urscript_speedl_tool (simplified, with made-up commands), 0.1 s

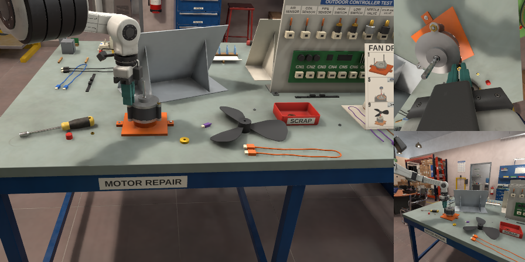R -199 491 1014, 0 100 -1, -21 -1 -98, 9. Base. Camera 1479, 2 51 86, 100 -4 0

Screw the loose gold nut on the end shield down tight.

speedl(in_tool([-0.003, 0.008, 0.000, 0.01, 0.02, 2.01]), a=5)
rq_move(255)
set_base([0.000, 0.000, 0.00])
